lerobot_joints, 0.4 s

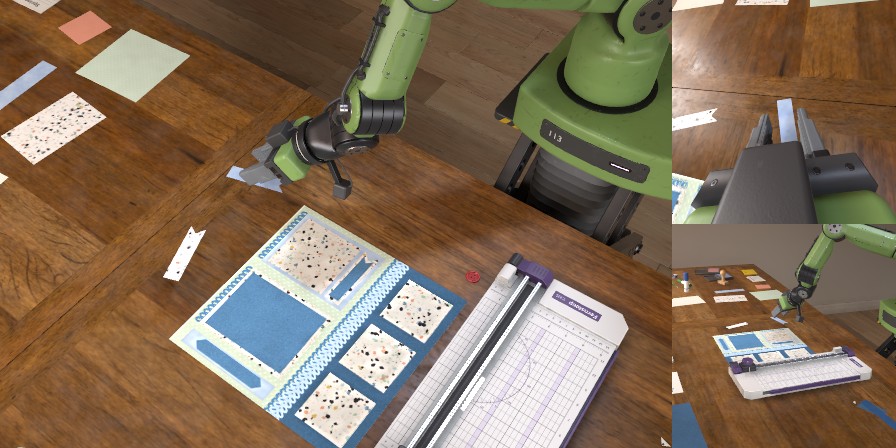R joints 40 68 18 98 46 -25 39, 400 -397 34, 22 -73 -65, -96 -29 0, 38. Torso joints 196. Camera 984 236 957, -48 -39 -79, -61 79 -2
{"j1.pos": 40.2, "j2.pos": 67.7, "j3.pos": 17.8, "j4.pos": 97.8, "j5.pos": 46.3, "j6.pos": -25.5, "j7.pos": 38.7, "grip.pos": 41, "t1.pos": 195.8}

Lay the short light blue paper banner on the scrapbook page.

{"j1.pos": 40.1, "j2.pos": 69.4, "j3.pos": 17.3, "j4.pos": 96.3, "j5.pos": 45.7, "j6.pos": -25.9, "j7.pos": 38.3, "grip.pos": 41, "t1.pos": 195.8}
